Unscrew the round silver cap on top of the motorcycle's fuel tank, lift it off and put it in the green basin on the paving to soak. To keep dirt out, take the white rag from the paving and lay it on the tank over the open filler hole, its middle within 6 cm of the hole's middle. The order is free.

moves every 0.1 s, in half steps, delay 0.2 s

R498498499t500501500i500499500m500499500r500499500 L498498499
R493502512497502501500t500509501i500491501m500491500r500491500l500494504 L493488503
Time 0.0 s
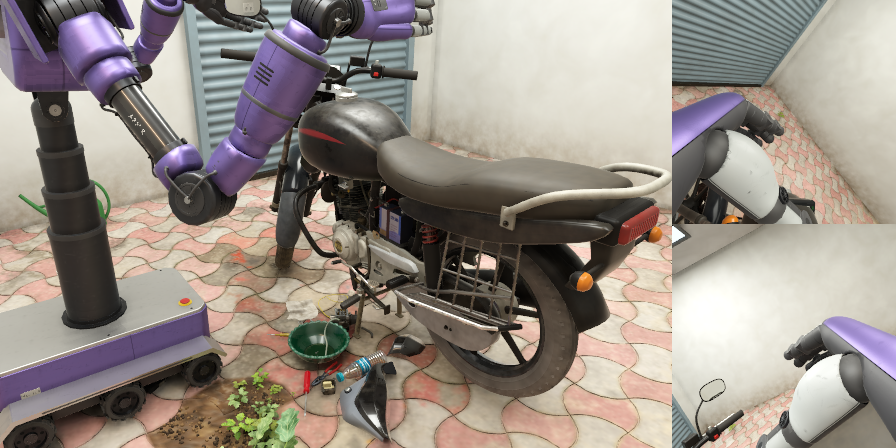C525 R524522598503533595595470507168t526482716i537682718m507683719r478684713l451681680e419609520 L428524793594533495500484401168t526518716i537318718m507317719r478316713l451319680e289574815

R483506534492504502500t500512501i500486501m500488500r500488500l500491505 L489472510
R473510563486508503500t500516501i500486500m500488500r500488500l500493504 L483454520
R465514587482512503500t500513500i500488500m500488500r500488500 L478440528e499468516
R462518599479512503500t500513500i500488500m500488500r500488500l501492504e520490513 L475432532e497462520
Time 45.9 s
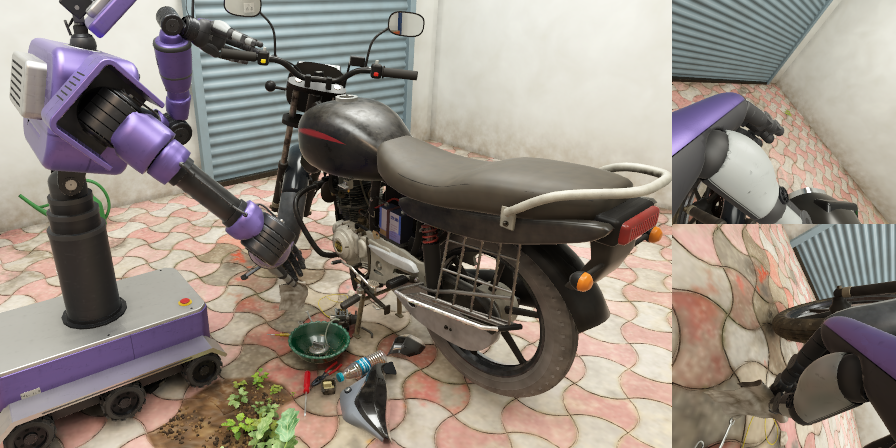C525 R449784729542588524472488595000t525567719i537588720m508584717r478588713l452592691e447662576 L419556805594533495501484401168t526519716i537318718m507317719r478316713l451319680e326638802

hold
hold
hold
hold
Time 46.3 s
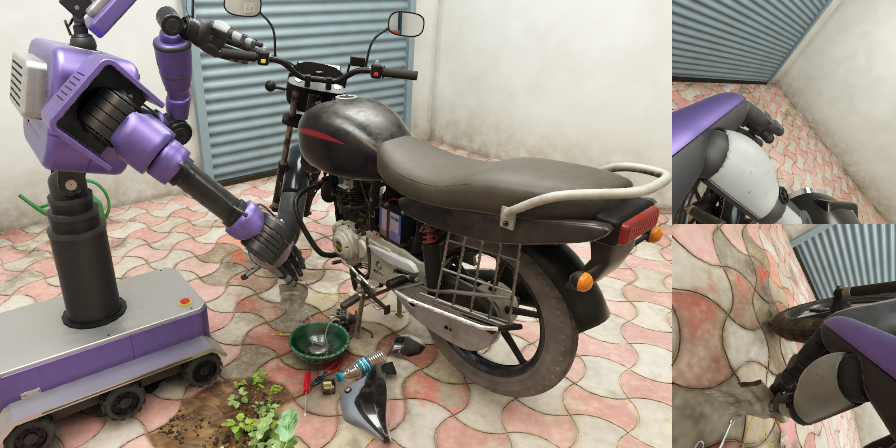C525 R449784729542588524472488595000t525567719i537588720m508584717r478588713l452592691e447662576 L419556805594533495501484401168t526519716i537318718m507317719r478316713l451319680e326638802

hold
hold
hold
hold
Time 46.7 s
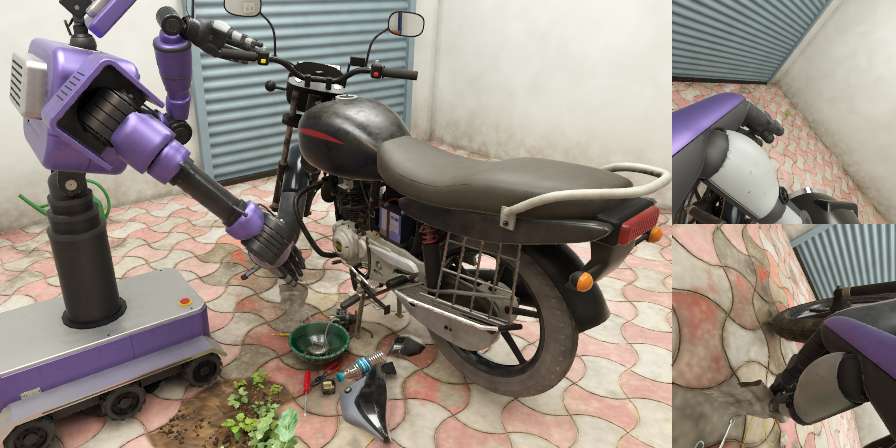C525 R449784729542588524472488595000t525567719i537588720m508584717r478588713l452592691e447662576 L419556805594533495501484401168t526519716i537318718m507317719r478316713l451319680e326638802

hold
hold
hold
hold
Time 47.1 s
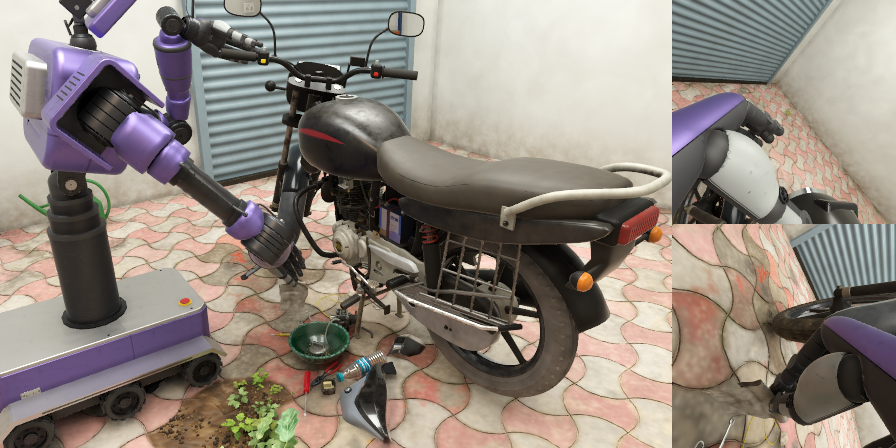C525 R449784729542588524472488595000t525567719i537588720m508584717r478588713l452592691e447662576 L419556805594533495501484401168t526519716i537318718m507317719r478316713l451319680e326638802

hold
hold
hold
hold
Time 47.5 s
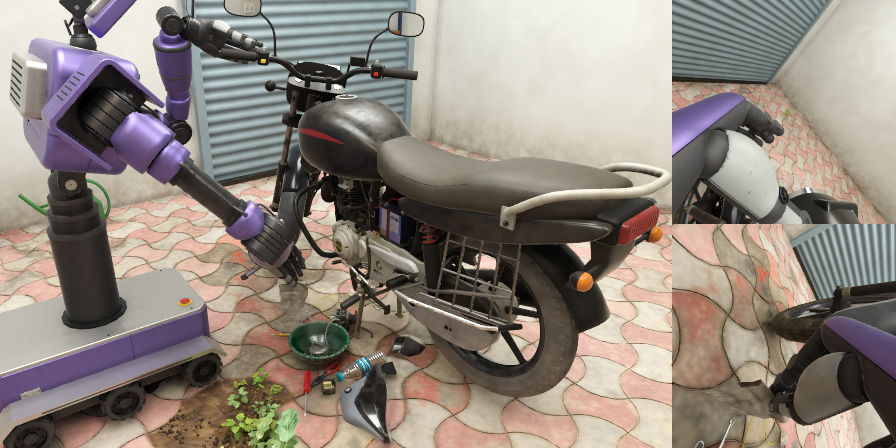C525 R449784729542588524472488595000t525567719i537588720m508584717r478588713l452592691e447662576 L419556805594533495501484401168t526519716i537318718m507317719r478316713l451319680e326638802

hold
hold
hold
hold
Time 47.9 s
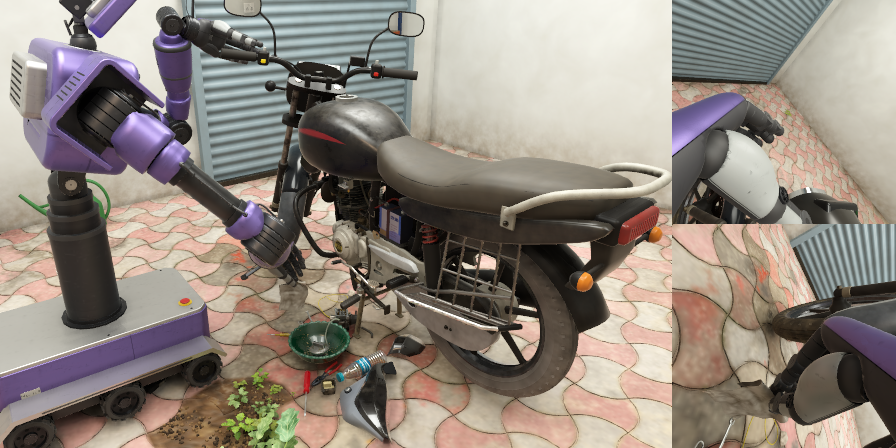C525 R449784729542588524472488595000t525567719i537588720m508584717r478588713l452592691e447662576 L419556805594533495501484401168t526519716i537318718m507317719r478316713l451319680e326638802

hold
hold
hold
hold
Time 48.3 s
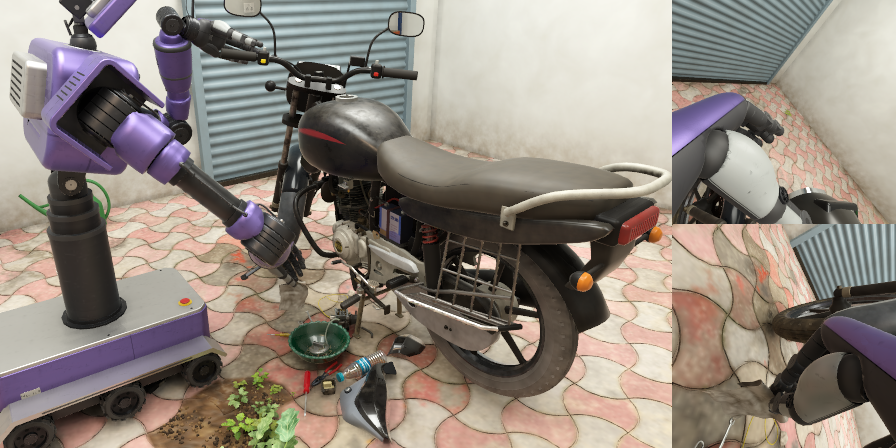C525 R449784729542588524472488595000t525567719i537588720m508584717r478588713l452592691e447662576 L419556805594533495501484401168t526519716i537318718m507317719r478316713l451319680e326638802

hold
hold
hold
hold
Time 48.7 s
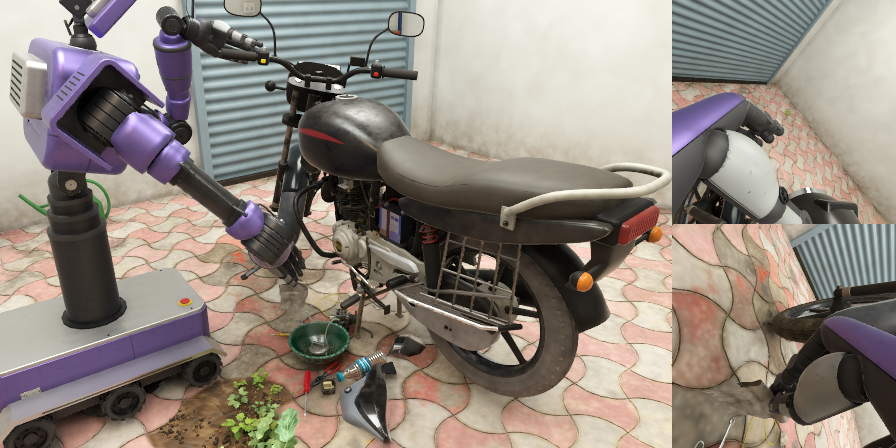C525 R449784729542588524472488595000t525567719i537588720m508584717r478588713l452592691e447662576 L419556805594533495501484401168t526519716i537318718m507317719r478316713l451319680e326638802

hold
R502480482
R504458463502498501500
R508434446503498502500t503521494i499492497m500499500
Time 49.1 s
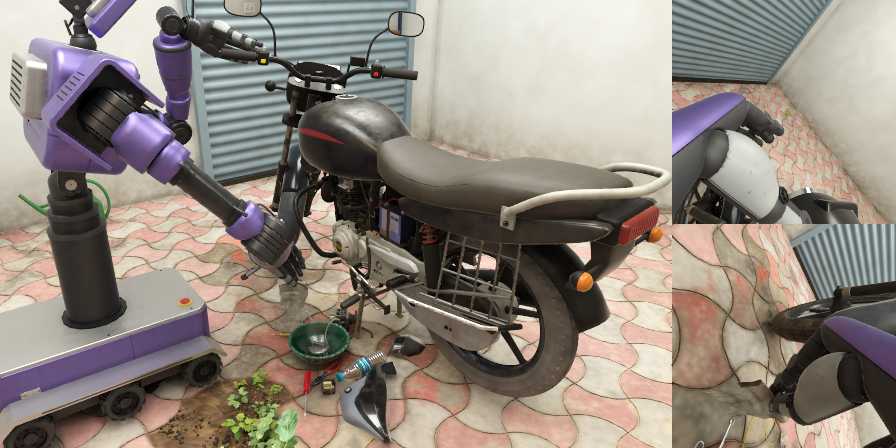C525 R449784728542588524472488595000t525567719i537588720m508585717r478588713l452592691e447662576 L419556805594533495501484401168t526519716i537318718m507317719r478316713l451319680e326638802

R511422434502498504500t503524493i499491497
R511418429501498506500t503526492i499489496m500498500e547434435
R512418427501498506500t504529491i498488495m500497499e545428439
R509420428500496504500t504530489i498486494
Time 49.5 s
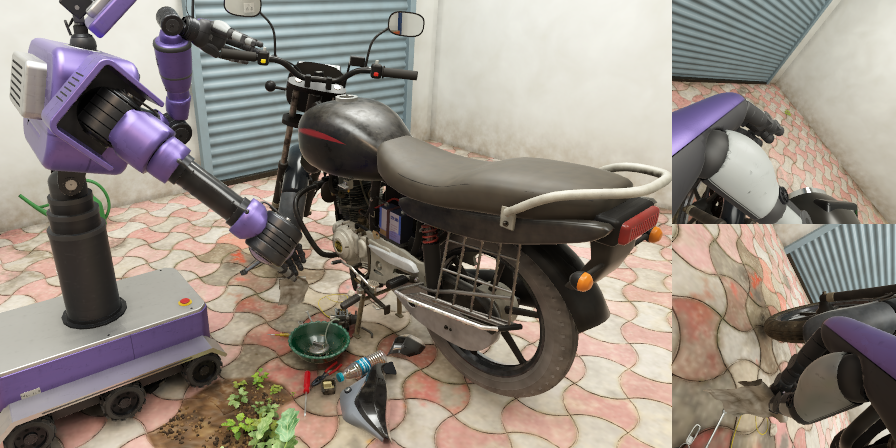C525 R451769716541587527470485594000t525568719i537589720m508584718r478588713l452592691e452655562 L419556805594533495500484401168t526519716i537318718m507317719r478316713l451319680e326638802

R510418426500496504500t504532489m500497498
R512418427500498504500
R511420429500498504500
R511418429500498504500
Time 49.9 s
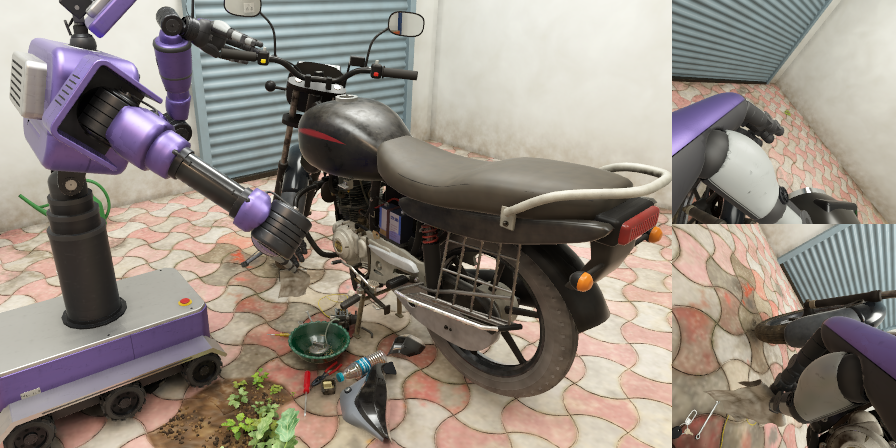C525 R453751701538588530468482593000t525569719i537589720m507583717r478588713l452592691e459640543 L419556805594533495500484401168t526519716i537318718m507317719r478316713l451319680e326638802

R509416428500498504500
R510414431499498506500
R512412439500498504500e519404455
R513408445500498504500
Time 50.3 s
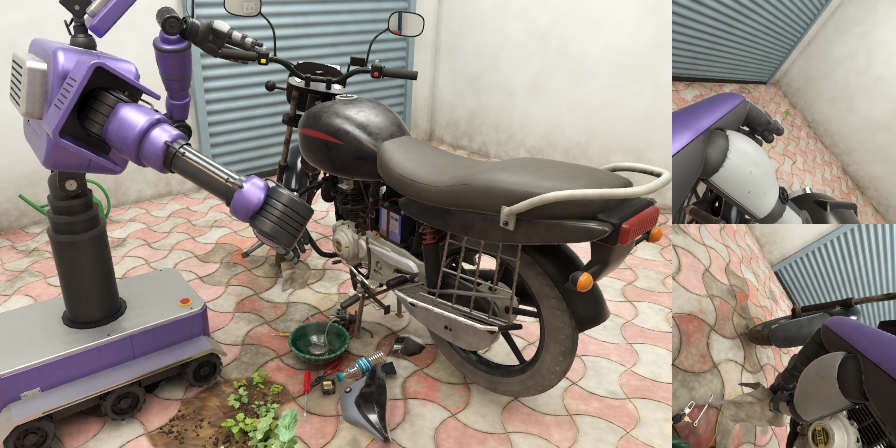C525 R455733686535588532467479592000t525569719i537589720m507583717r478588713l452592691e461625526 L419556805594533495500484401168t526519716i537318718m507317719r478316713l451319680e326638802

R513404449
R515400457494500501500e506416468
R513398464493500500500e499432471
R512396470493498500500e495442474
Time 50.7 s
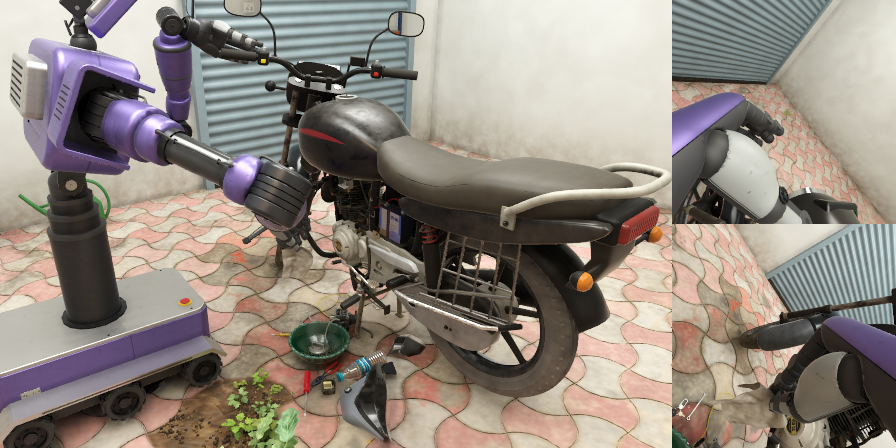C525 R458713674534588534466477591000t525569719i537589720m507583717r478588713l452592691e461606511 L419556805594533495501484401168t526519716i537318718m507317719r478316713l451319680e326638802

R515394476e493450474
R514392478496500500500e492454479
R515392476494500499500e493456481
R515392476e492456486
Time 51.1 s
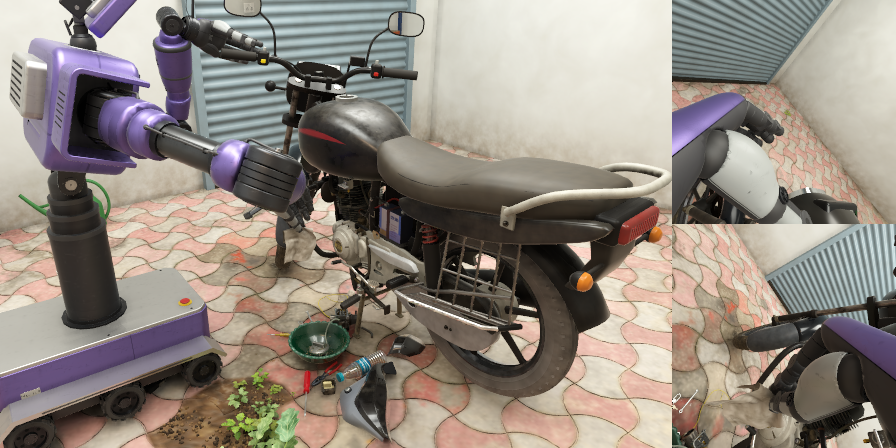C525 R461690668534588532465480591000t525569719i537589720m507583717r478588713l452592691e458593501 L419556805594533495501484401168t526519716i537318718m507317719r478316713l451319680e326638802

R515392479497500498500e494452487
R517392477495500497500e495458490
R517392477
R515392476496500500500
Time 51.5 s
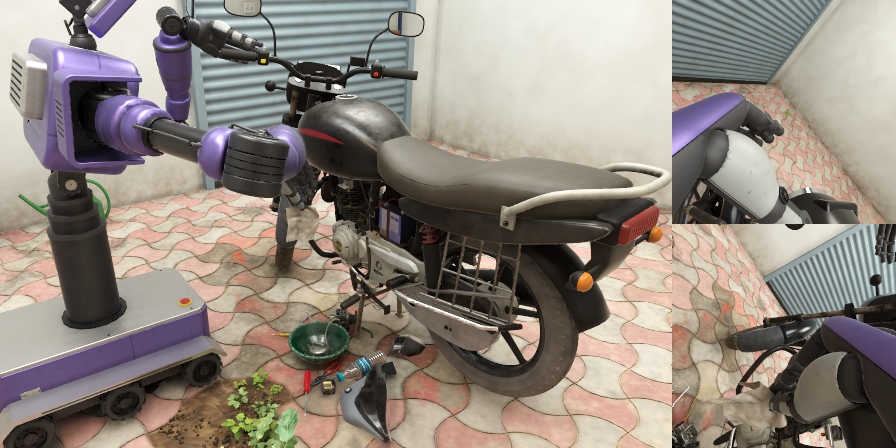C525 R465668663535588531464483592000t525569719i537589720m507583717r478588713l452592691e453582493 L419556805594533495501484401168t526519716i537318718m507317719r478316713l451319680e326638802

R518390476496500500500
R517390477494500499500
R517392477495500497500
R516392482t504531489
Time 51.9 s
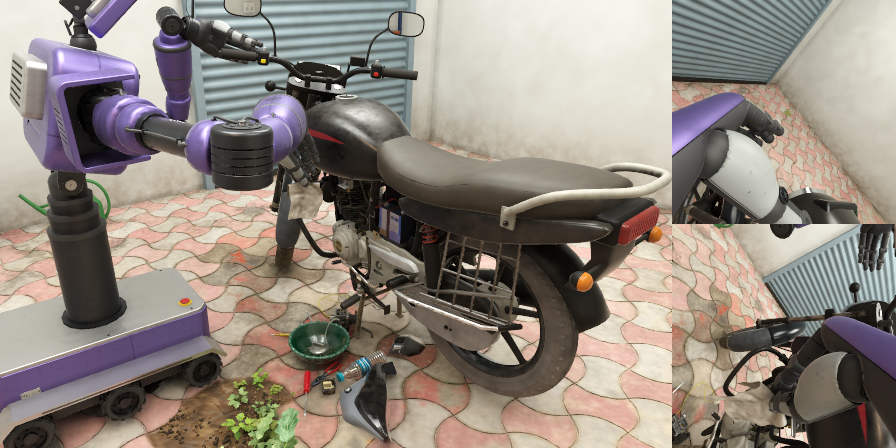C525 R468645657536589529463485592000t525569719i537589720m507583717r478588713l452592691e448576487 L419556805594533495501484401168t526519716i537318718m507317719r478316713l451319680e326638802

R516390486497500498500e518470521
R514388492494500499500
R514384500
R513384510498500499500
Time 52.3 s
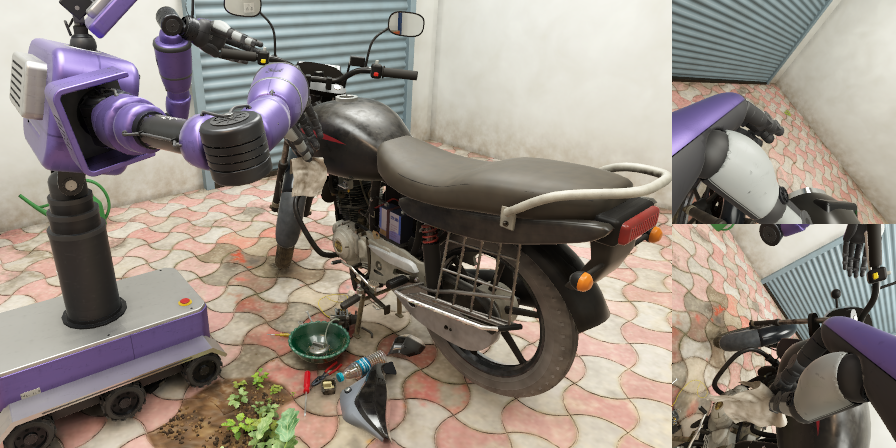C525 R472623654537589527461488591000t525569719i537589720m507583717r478588713l452592691e446572485 L419556805594533495501484401168t526519716i537318718m507317719r478316713l451319680e326638802

R511390521
R510394530500498500500e545460561
R508394536e546456566
R506394539501498498500e543454567
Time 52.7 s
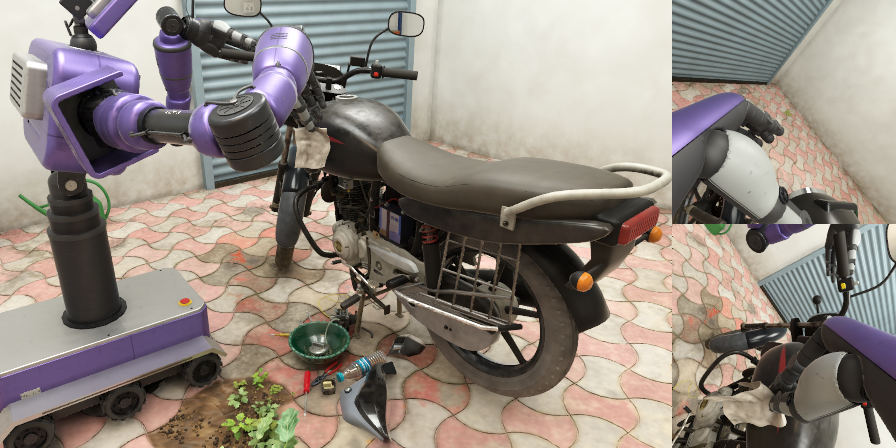C525 R475602656537589527461489591000t525569719i537589720m507583717r478588713l452592691e450566490 L419556805594533495501484401168t526519716i537318718m507317719r478316713l451319680e326638802

R505396541e543458571
R509396543504498498500e537454573
R509400546
R515408556504498498500
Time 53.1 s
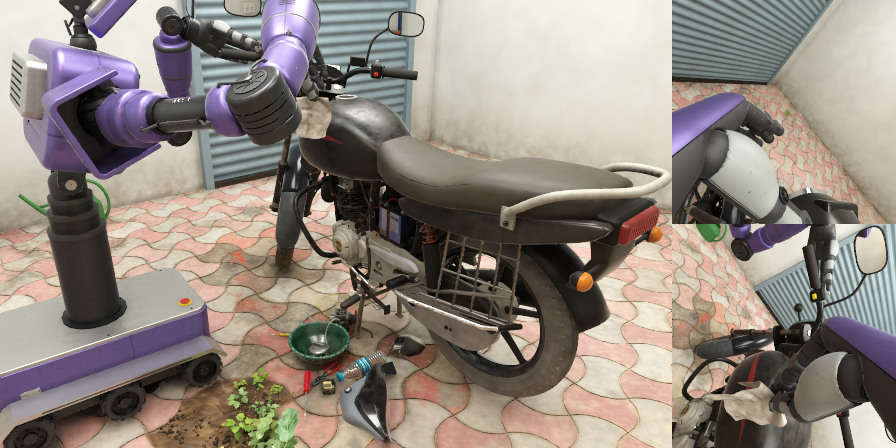C525 R477577665536589528458488590000t525569719i537589720m507583717r478588713l452592691e458556502 L419556805594533495501484401168t526519716i537318718m507317719r478316713l451319680e326638802

R519418568
R525434581504500498500e535462595
R528450591505500496500e531464597
R532470596507500497500e530476596
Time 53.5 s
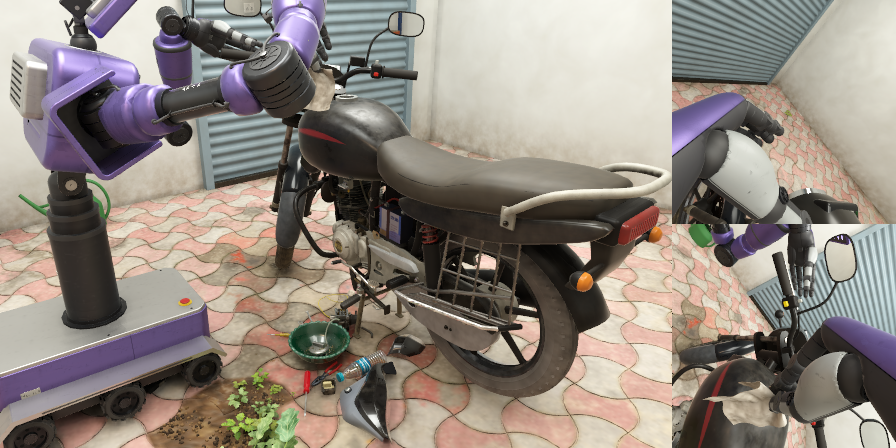C525 R481558678535589530456487589000t525569719i537589720m507583717r478588713l452592691e464546517 L419556805594533496501484401168t526519716i537318718m507317719r478316713l451319680e326638802

R536482598508502495500e528488595
R539492600508502495500e526498594
R538496601508500495500e522498596
R537498603508500495500
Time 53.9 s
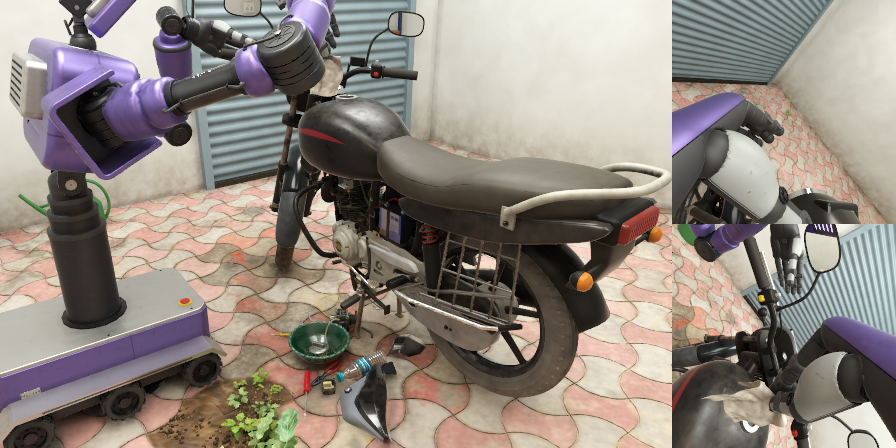C525 R488552699535589531456486589000t525569719i537589720m507583717r478588713l452592691e469538537 L419556805594533496501484401168t526519716i537318718m507317719r478316713l451319680e326638802

R536502600509502494500
R539514597510502495500
R536530586e514524579
R525552551e512532541
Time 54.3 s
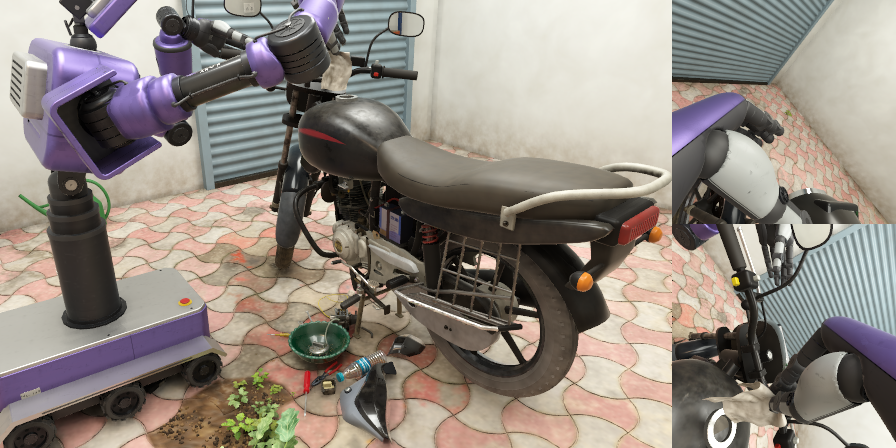C525 R496552721535588533456485588000t525569719i537589720m507583717r478588713l452592691e473535558 L419556805594533496501484401168t526519716i537318718m507317719r478316713l451319680e326638802

R509566515
R507564485
R511556474508500495500
R515552465
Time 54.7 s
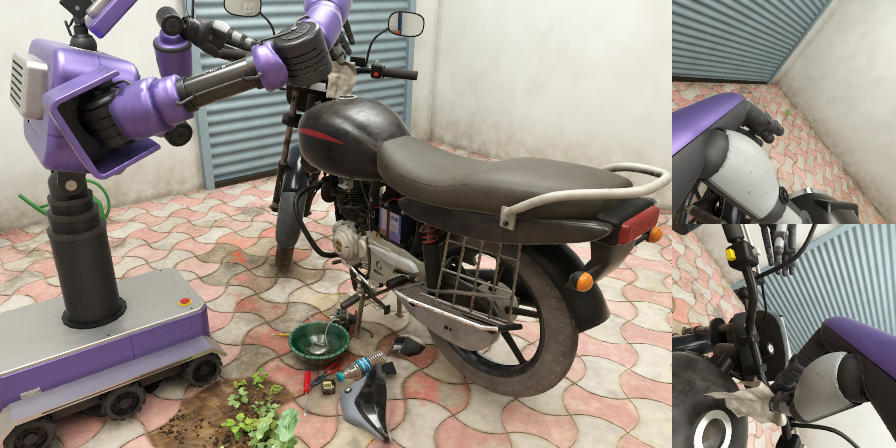C525 R501563731536587533456484588000t525569719i537589720m507583717r478588713l452592691e474539567 L419556805594533495501484401168t526519716i537318718m507317719r478316713l451319680e326638802

R518550457e510546473
R521548454e507540474
R522542453e507538478
R522538450t504529490i499487495e504534479
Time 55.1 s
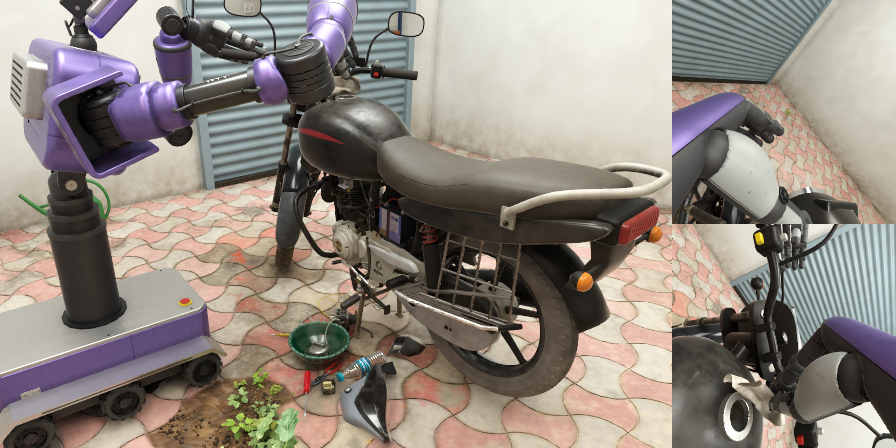C525 R505574724538585536456482588000t525569719i537589720m507583717r478588713l452592691e476547556 L419556805594533495500484401168t526519716i537318718m507317719r478316713l451319680e326638802

R522532453t503525492i499489496m500499500
R516524463t504528490i499487495
R512518472t504530489i498486494m500498499
R507510481t504531489
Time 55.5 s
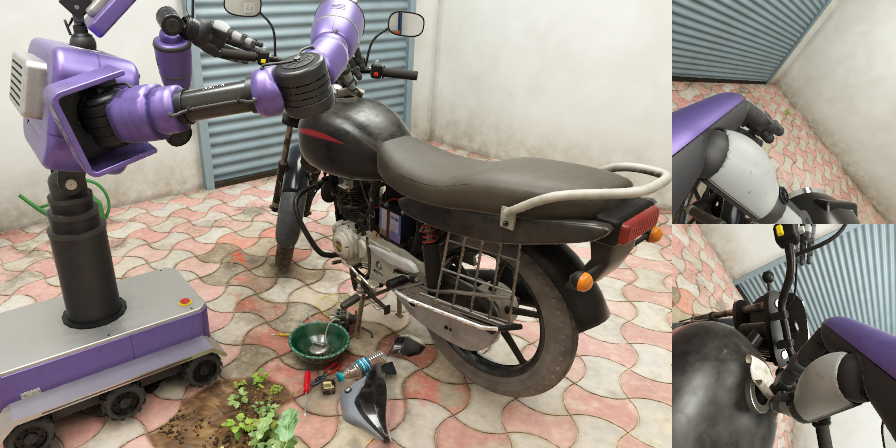C525 R510582714538585537456482588000t525569719i537589720m507583717r478588713l452592691e476553546 L419556805594533495500484401168t526519716i537318718m507317719r478316713l451319680e325638802

R503504488t504529490i498487495
R501498494497500501500t503525492i499489496m500499500
R499498497t503519494i499492497m500501501
Rt503518495
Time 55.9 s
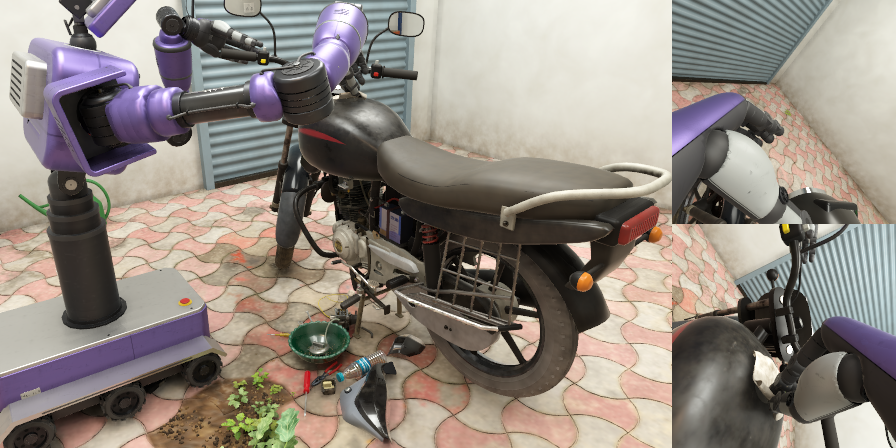C525 R512585710537585537456482588000t525569719i537589720m507583717r478588713l452592691e475556542 L419556805594533495501484401168t526519716i537318718m507317719r478316713l451319680e326638802

Ri499493497
hold
hold
hold
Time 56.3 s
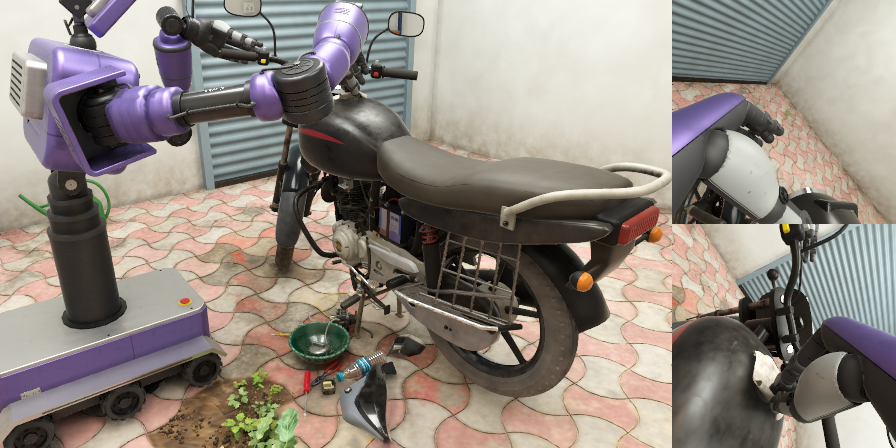C525 R512585710537586536456482588000t525569719i537589720m507584718r478588713l452592691e475555543 L419556805594533495501484401168t526519716i537318718m507317719r478316713l451319680e326638802

R497496498
hold
hold
hold
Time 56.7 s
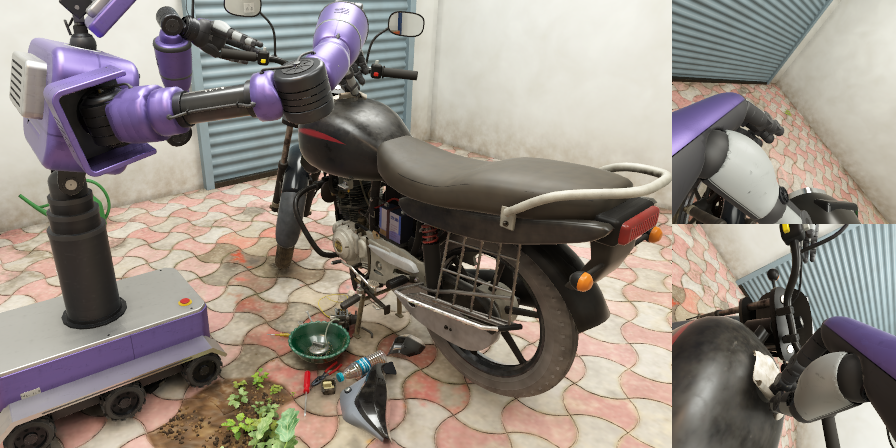C525 R512585710537586536456482588000t525569719i537589720m507584718r478588713l452592691e475555543 L419556805594533495501484401168t526519716i537318718m507317719r478316713l451319680e326638802

hold
hold
hold
hold
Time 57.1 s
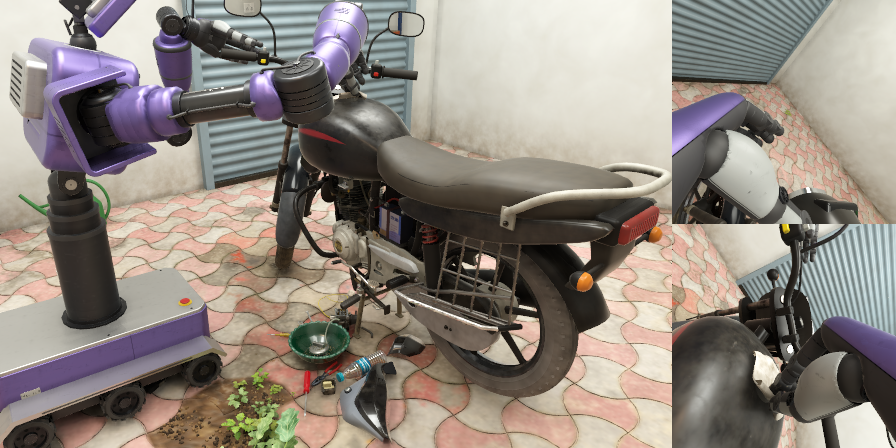C525 R512584710537586536456482588000t525569719i537589720m507584718r478588713l452592691e475555543 L419556805594533495501484401168t526519716i537318718m507317719r478316713l451319680e326638802

hold
hold
hold
hold
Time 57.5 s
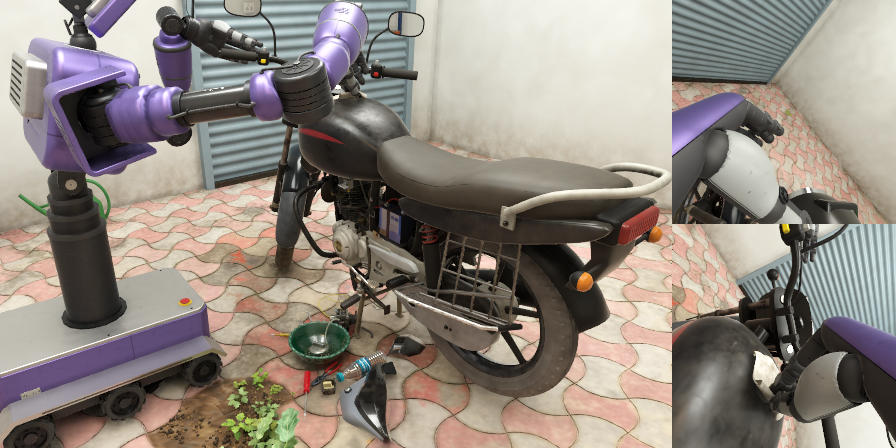C525 R512584710537586536456482588000t525569719i537589720m507584718r478588713l452592691e475555543 L419556805594533495501484401168t526519716i537318718m507317719r478316713l451319680e326638802

hold
hold
hold
hold
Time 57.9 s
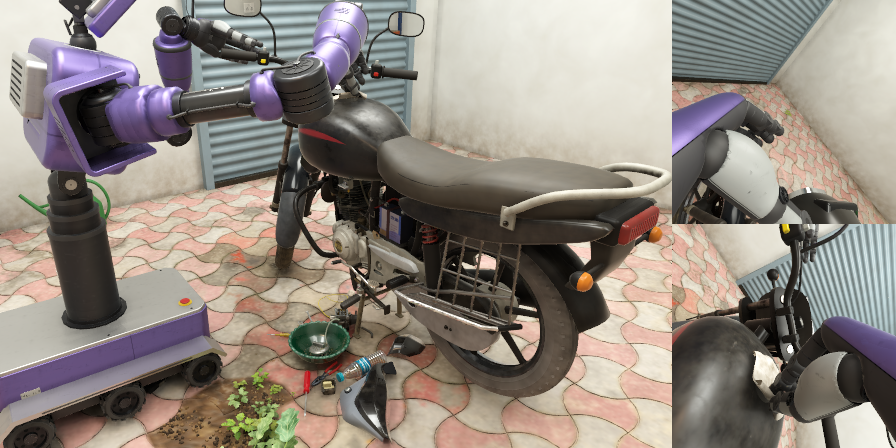C525 R512584710537586536456482588000t525569719i537589720m507584718r478588713l452592691e475555543 L419556805594533495501484401168t526519716i537318718m507317719r478316713l451319680e326638802

hold
hold
hold
hold
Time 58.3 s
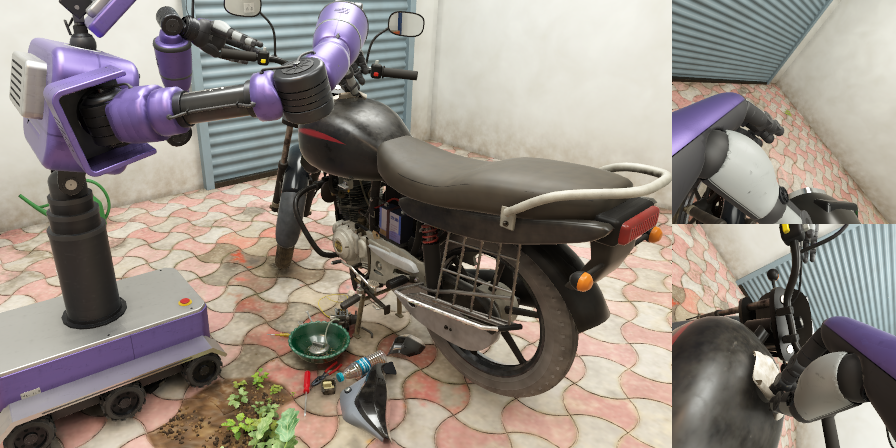C525 R512584710537586536456482588000t525569719i537589720m507584718r478588713l452592691e475555543 L419556805594533495501484401168t526519716i537318718m507317719r478316713l451319680e326638802

hold
hold
hold
hold
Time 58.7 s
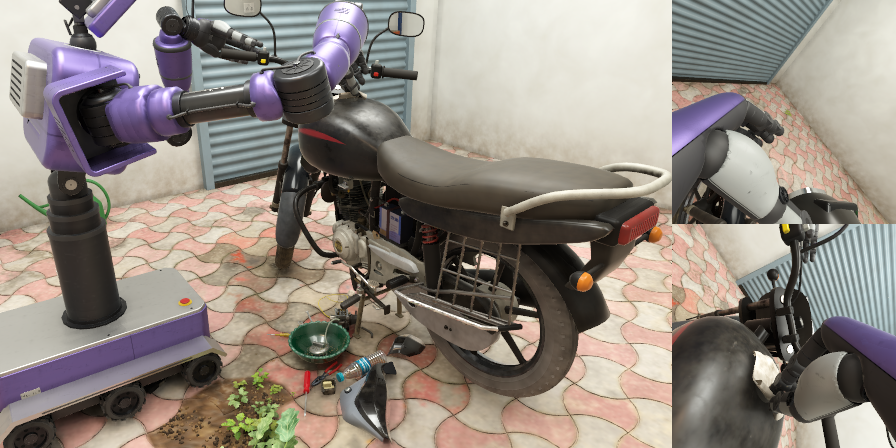C525 R512584710537586536456482588000t525569719i537589720m507584718r478588713l452592691e475555543 L419556805594533495501484401168t526519716i537318718m507317719r478316713l451319680e326638802

hold
hold
hold
hold
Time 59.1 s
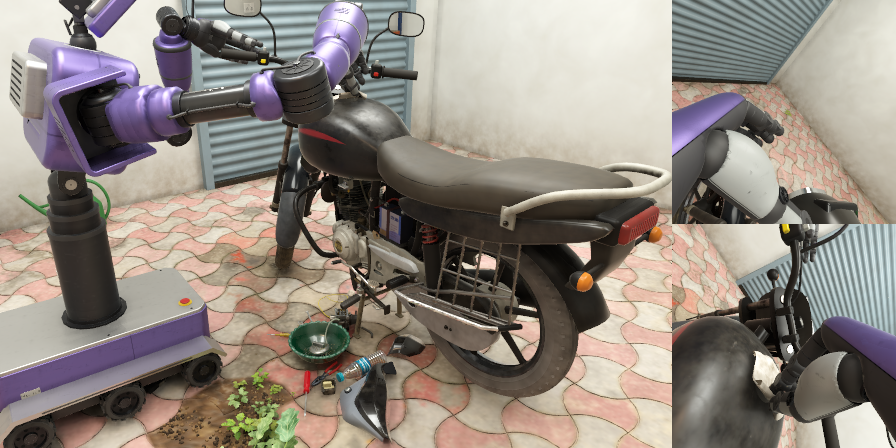C525 R512584710537586536456482588000t525569719i537589720m507584718r478588713l452592691e475555543 L419556805594533495501484401168t526519716i537318718m507317719r478316713l451319680e326638802

hold
hold
hold
hold
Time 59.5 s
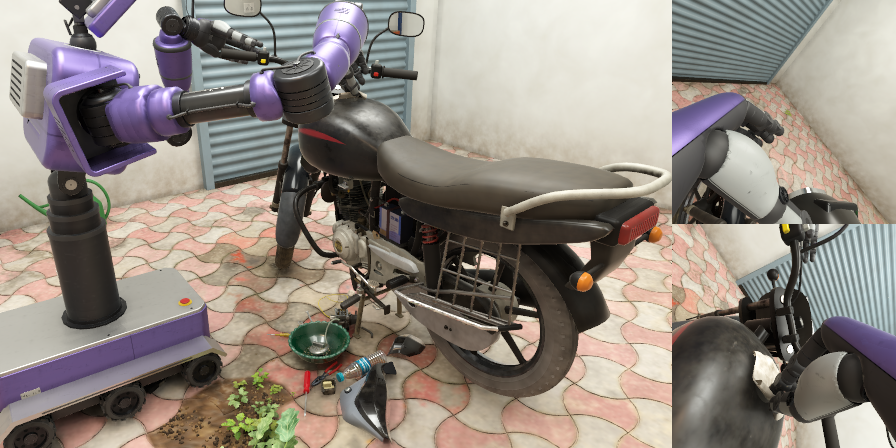C525 R512584710537586536456482588000t525569719i537589720m507584718r478588713l452592691e475555543 L419556805594533495501484401168t526519716i537318718m507317719r478316713l451319680e326638802

hold
hold
hold
hold
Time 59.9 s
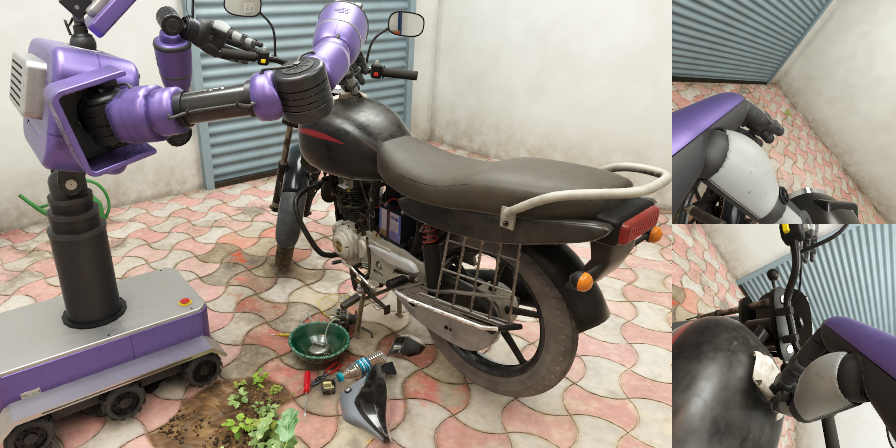C525 R512584710537586536456482588000t525569719i537589720m507584718r478588713l452592691e475555543 L419556805594533495501484401168t526519716i537318718m507317719r478316713l451319680e326638802

R499498502t502511497i499501500m500507502r499506501l499505502
R502496504t502485501i500526504m499531506r498531504l496522505
Rt501453501i500549503m498560506r499549503l497553502
R500494500t502441499i500564499m500554501r500551500l500549500
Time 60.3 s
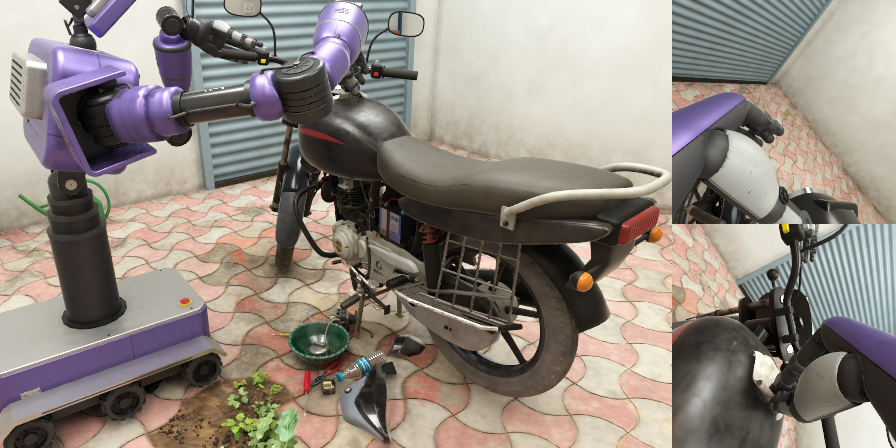C525 R512584710537586536456482588000t524569719i537590720m507588719r478592714l451595693e475555543 L419556805594533495501484401168t526519716i537318718m507317719r478316713l451319680e326638802

R497492498500500500500t500457498i499537497m501543496r502531497l503539495
R497488498t500478497i499516496m502518495r502514497l504517496
R495480497t500493499i500505498r501511498l502511497
R494470494t500497499m500501499e503490518
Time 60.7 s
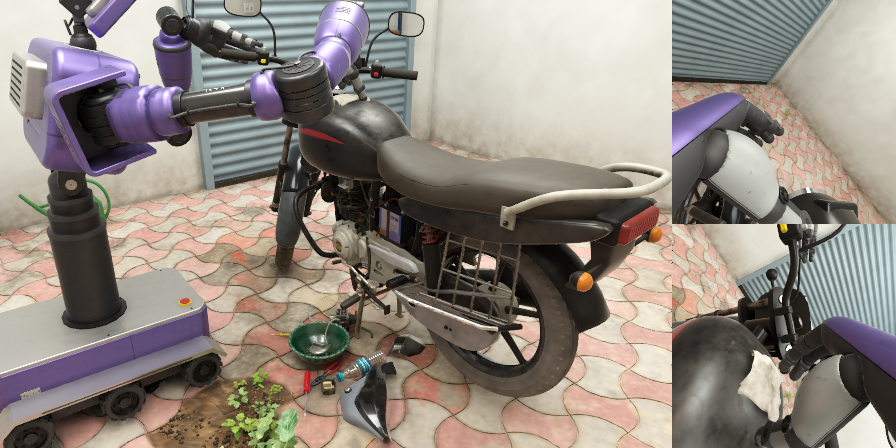C525 R512584710537586536455482588111t526513719i537650721m507651721r478646714l450651693e476555544 L419556805594533495501484401168t526519716i537318718m507317719r478316713l451319680e326638802

R489452488
R482436479
R472430459
R464432437e490482475
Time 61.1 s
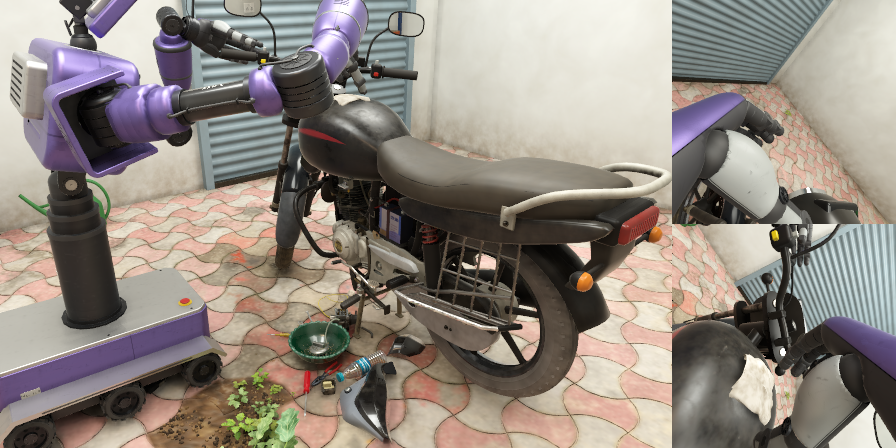C525 R511576709537586536455482588120t526509718i537654720m507655719r478655713l452659690e475552543 L419556805594533495501484401168t526519716i537318718m507317719r478316713l451319680e326638802

R460440424e487488461
R459446418e485496456
R457456417e486502458
R457458414e483498456
